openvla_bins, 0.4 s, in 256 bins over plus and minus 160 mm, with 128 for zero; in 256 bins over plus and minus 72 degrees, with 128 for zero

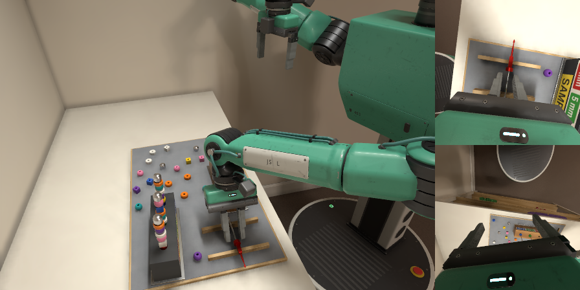R 161 -245 843, 3 82 57, 53 47 -71, 110. L 39 204 682, 11 97 23, -97 15 -17, 23. Camera 587, -3 -82 -57

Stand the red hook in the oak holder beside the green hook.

128 128 128 128 128 128 255 128 128 128 128 128 128 1
